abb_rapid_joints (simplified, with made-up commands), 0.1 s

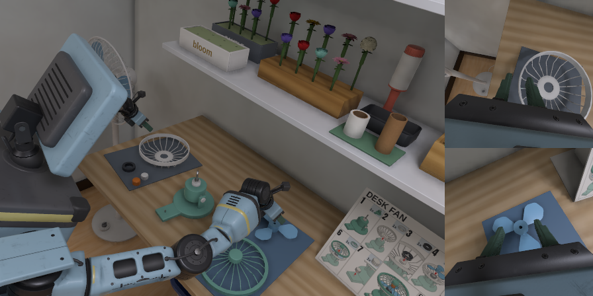R joints 106 14 -62 42 -134 62 28, 814 -213 89, 63 -1 -78, -2 -100 0, 62. L joints 70 49 -21 96 -137 83 24, 636 438 103, 62 8 -78, 12 -99 0, 30. Torso joints 380. Base. Camera 55 -749 967, 53 62 -58, 81 -57 14
T_ROB_R: MoveAbsJ [105.7,14.1,-61.7,42.4,-134.5,61.6,27.9], v10, fine, tool0;
T_ROB_R: g_MoveTo 62.4;
T_ROB_L: MoveAbsJ [69.7,48.9,-20.6,96.2,-137.4,82.7,24.3], v10, fine, tool0;
T_ROB_L: g_MoveTo 29.8;
Set_torso [379.9];
Set_base [0.0,0.0,0.0];

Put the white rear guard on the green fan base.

T_ROB_R: MoveAbsJ [105.6,14.3,-61.7,42.8,-134.6,61.7,28.2], v30, fine, tool0;
T_ROB_L: MoveAbsJ [69.6,49.0,-20.5,96.4,-137.4,82.7,24.4], v20, fine, tool0;
